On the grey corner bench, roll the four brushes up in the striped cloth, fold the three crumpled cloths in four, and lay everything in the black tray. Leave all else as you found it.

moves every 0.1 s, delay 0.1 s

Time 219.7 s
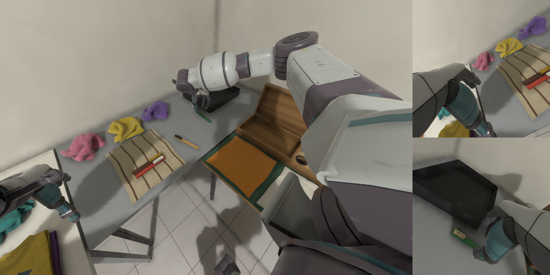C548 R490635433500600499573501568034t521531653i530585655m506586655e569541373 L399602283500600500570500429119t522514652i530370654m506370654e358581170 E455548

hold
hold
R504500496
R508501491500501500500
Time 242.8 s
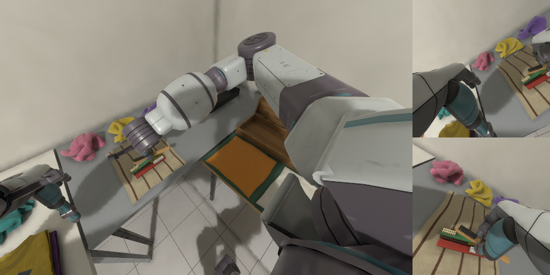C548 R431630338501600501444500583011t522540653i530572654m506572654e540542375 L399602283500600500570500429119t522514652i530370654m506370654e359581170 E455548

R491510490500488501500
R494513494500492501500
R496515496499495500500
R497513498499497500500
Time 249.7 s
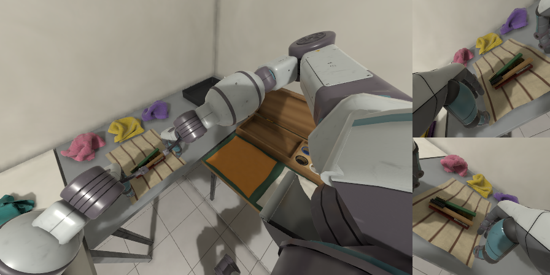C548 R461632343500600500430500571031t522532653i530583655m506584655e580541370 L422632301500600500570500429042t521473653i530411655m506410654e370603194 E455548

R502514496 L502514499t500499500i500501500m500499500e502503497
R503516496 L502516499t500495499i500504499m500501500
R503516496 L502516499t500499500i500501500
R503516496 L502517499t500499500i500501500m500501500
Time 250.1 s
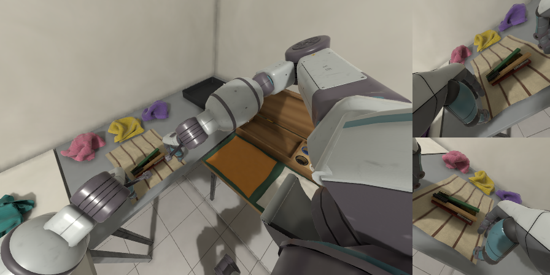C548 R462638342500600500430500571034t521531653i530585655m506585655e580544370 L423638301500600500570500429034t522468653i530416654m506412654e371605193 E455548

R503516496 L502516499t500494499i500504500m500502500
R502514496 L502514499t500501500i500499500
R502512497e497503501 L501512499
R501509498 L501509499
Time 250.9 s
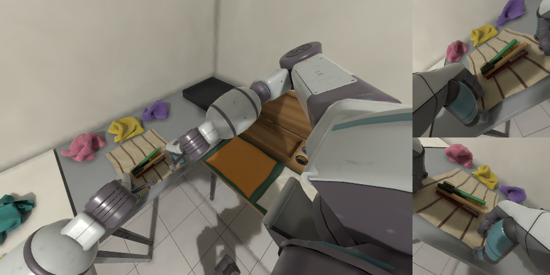C548 R464646340500600500430500572034t521531653i530585655m506585655e578548371 L424646300500600500570500429034t521469653i530415654m506415654e373609189 E455548

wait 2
R500501500 L499502500
R500502500
R500503500 L500503500
R500503500 L500503500
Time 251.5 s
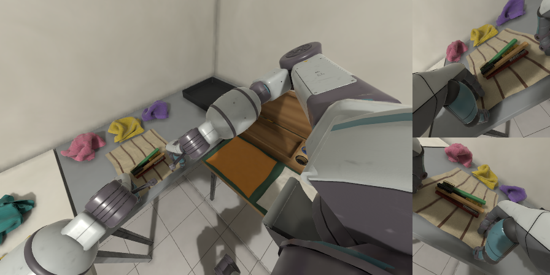C548 R464647340500600499430500572034t521531653i530585655m506585655e578548371 L424647300500600500570500429034t521469653i530415654m506415654e373609189 E455548

R500503500 L500503500
R500502500 L500502500
R500502500 L501503500
R500503500 L501503500
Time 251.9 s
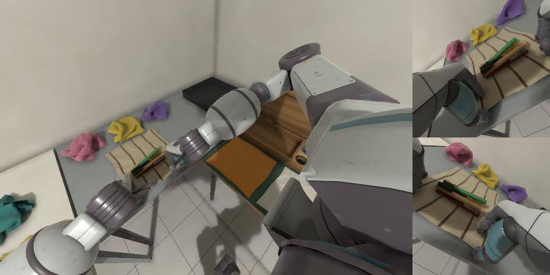C548 R464648340500600499430501572034t521531653i530585655m506585655e577549371 L424648300500600500570500429034t521469653i530415654m506415654e374610189 E455548

R500503500 L500503500
R500503500
Ri500501500
hold
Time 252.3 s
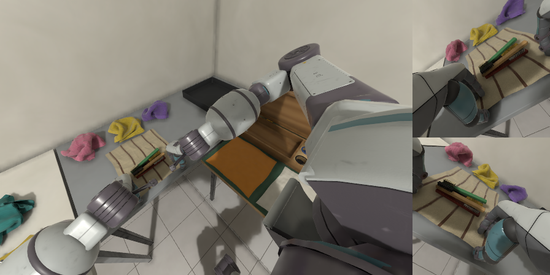C548 R463648340500600500430500572034t521531653i530585654m506585654e577549371 L424648300500600500570500429034t521469653i530415654m506415654e374610189 E455548

hold
Rt500504500i500497500m500497500 Lt500498500i500503500m500503500
R499503501t500505500i500496500m500495500 L499503501t500496500i500504500m500504500
R498503502i500495500m500495500 L498503501i500504500m500504500
R498502503t500505500i500495500m500495500 L498503502t500496500i500505500m500504500
R498502503t500505500i500495500m500495500 L497503502t500496500i500505500m500504500
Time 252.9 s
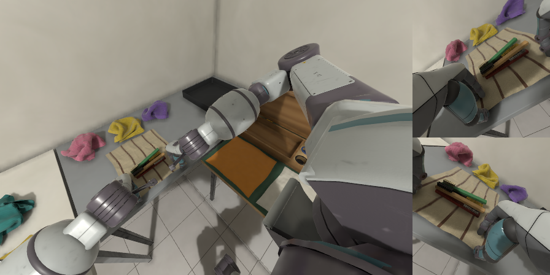C548 R463648340500600499430501572026t521534653i530580654m506580654e577549371 L423648301501600500570500429028t521467653i530418654m506419654e373610189 E455548

R498503503t500505500i500495500m500495500 L497502502t500495500i500505500m500504500
R498503502t500506500i500495500m500495500 L497503502t500495500i500505500m500504500
R498502503t500507499i500495500m500495500 L498503502t500495500i500505500m500504500
R497502503t500508499i500495500m500495500 L497503503t500494500i500505500m500504501
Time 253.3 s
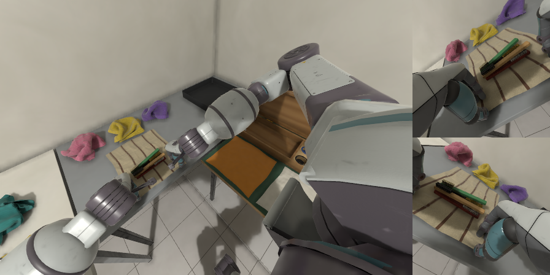C548 R462648341500600499430501572017t521537654i530574655m506574655e576549371 L423648302501600500570500429020t521465654i529424655m506424654e373610189 E455548

R497502503t500507500i500495500m500495500 L497502503t500493500i500506500m500504501
R498502503i500495500m500495500 L497502502t501493500i500506500m500505500
R498503502t500505500i500495500m500495500 L497503502t501493500i500506500m500506500
R498503503t500507499i500494500m500495500 L497503502t500492499i500507499m500506499
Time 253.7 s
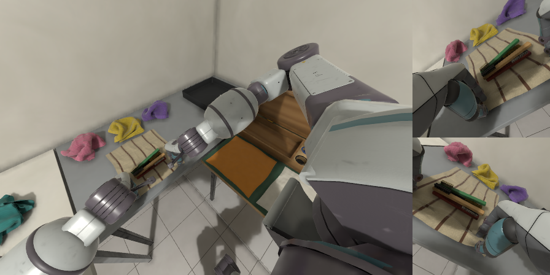C548 R462648342500600499430501572004t521543654i530568655m506568655e576549371 L422648302501600500570500429009t521459654i530431655m506430655e373610190 E455548

R497503503t500508499i500494500m500494500 L497503503t500491499i500507499m500506500
R497502503t500506499i500494499m500495500 Lt500491499i500506499m500505500
Rt501511496i500492497m500497498 Lt500493499m500505500
R499503501t502522493i499486495m501494497 Lt500493500
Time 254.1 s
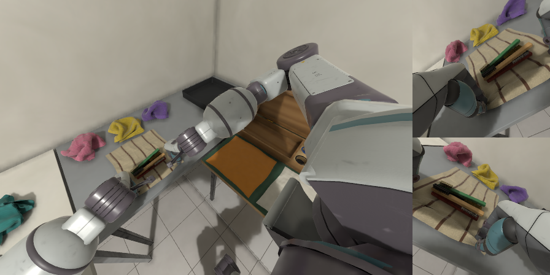C548 R461648342500600499430501572000t521546654i530563655m506562655e576549371 L421648303501600500570500429000t521452654i530438655m506437655e373609190 E455548

Rt503528490i498482493m501492496 Lt501493498i500503499m500501499
Lt502484494i500509496m500505497
R500502501 Lt503476490i499516494m501508496
R500502501 Lt503473490i499517493m501509496
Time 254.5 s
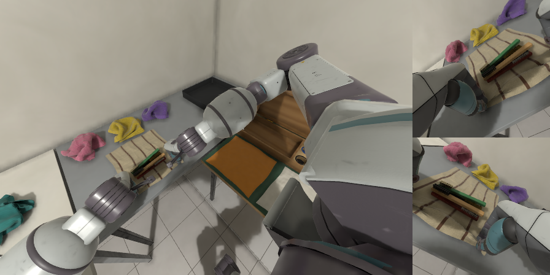C548 R461648342500600499430501572000t519547654i525562654m506562655e576549371 L421648303500600500570500429000t521449654i530438655m506439654e373609190 E455548

Rt505528489 Lt503474490
L499502500
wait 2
R500500501 L499500500
R500497501 L499497500
R500492501 L499492500
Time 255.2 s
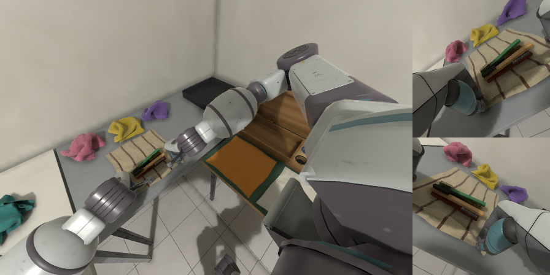C548 R461648342500600499430501572000t519547654i526562654m506562655e576549371 L421648303500600500570500429000t520450654i528440654m506440654e373609190 E455548

R500489501501499501500 L499489501500500501500
R500488501 L499488501
R499489502 L499489501
R498490502499500499500 L498490502499500499500
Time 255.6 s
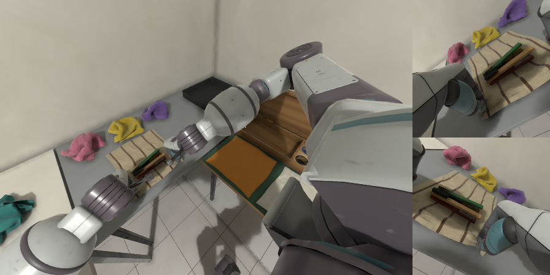C548 R461644343499600500430499571000t519547654i526562654m506562655e578548371 L421644303499600500570501429000t519450654i528440654m506442653e373608191 E455548

R497491502499500498500 L498491503498499499500
R496491504498500497500e495490502 L496491504497499498500t502498499i502496501m499494501
R495491505497500496500e495488503 L495492505496500497500
R494492506496500496500e493490502 L494492506496500496500i501498500
